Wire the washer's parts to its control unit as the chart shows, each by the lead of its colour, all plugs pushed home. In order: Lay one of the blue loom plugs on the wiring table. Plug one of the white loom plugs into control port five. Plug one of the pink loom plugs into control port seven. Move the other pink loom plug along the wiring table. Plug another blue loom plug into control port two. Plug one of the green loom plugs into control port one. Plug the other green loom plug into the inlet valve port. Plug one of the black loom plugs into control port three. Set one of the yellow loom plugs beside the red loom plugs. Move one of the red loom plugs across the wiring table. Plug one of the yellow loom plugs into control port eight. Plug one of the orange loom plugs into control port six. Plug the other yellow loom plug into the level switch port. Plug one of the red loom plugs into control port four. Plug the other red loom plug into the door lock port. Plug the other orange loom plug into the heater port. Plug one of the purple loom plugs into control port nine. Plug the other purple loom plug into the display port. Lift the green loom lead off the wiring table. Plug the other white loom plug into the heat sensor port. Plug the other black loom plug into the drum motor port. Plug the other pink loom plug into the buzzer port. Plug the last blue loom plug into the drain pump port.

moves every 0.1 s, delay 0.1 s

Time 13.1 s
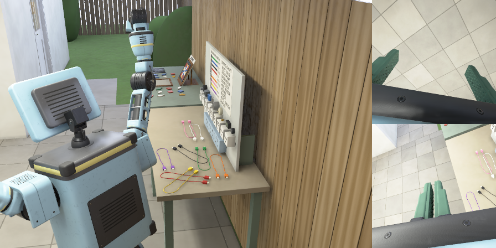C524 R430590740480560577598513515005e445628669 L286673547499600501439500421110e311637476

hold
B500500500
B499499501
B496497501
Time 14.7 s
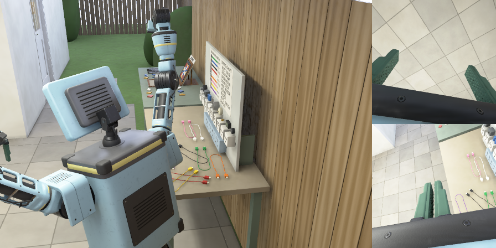C524 R463590744480560577598513515005e482628674 L321674551499600501440500420110e348637480

B464465500
B462464500
B461462500
B460461501
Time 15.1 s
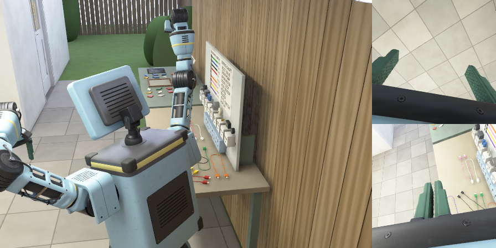C524 R484590747480560577598513515005e504628677 L343674554499600501440500420110e370637483

B460461501
B460461500
B460461500
B459461500
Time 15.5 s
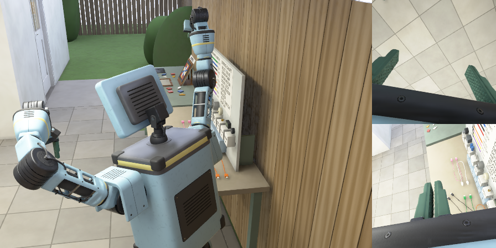C524 R509590751479560577598513516005e529628680 L367673557499600501440500420110e395637486

B460461501
B461462501
B462462500
B463464500
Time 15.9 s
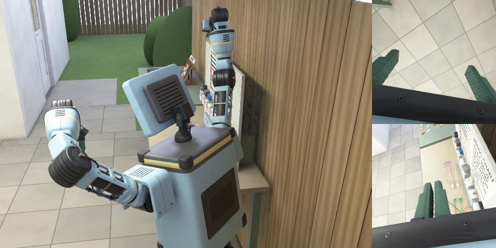C524 R533590754479560577598513516005e552628684 L392673560499600501440500420110e419637489

B464466500
B465467501
B468468500
B470470500
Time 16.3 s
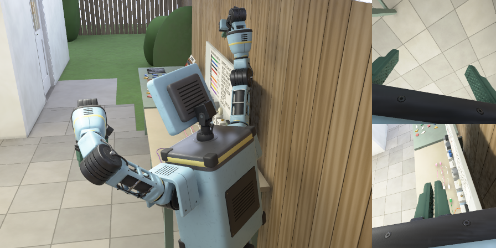C524 R554590756479560577598513516005e573628686 L413673562499600501440500420110e440637492

B472473500
B474475501
B477477500
B480480500
